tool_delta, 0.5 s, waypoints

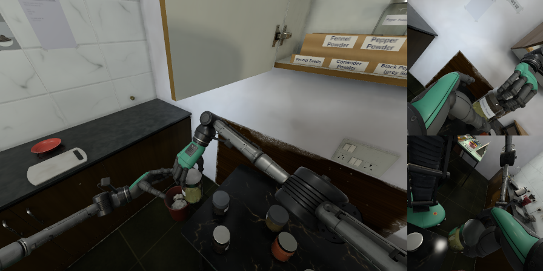R -43 457 374, -1 100 1, -74 0 -67, 66, tips 15 6 126, 21 87 126, 4 87 125, -13 82 122, -28 84 109. L -141 500 386, 99 7 -8, -8 0 -100, 96, tips 15 14 122, 21 -105 124, 3 -108 124, -12 -109 121, -28 -106 101. Base. Head 0 36. Camera 1530, 0 58 81, 100 0 0

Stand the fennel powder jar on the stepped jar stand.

R500500499500500490485t502538494i499472496m501486498r500500500 L507504596i501497499m500500500r500500500l500500500
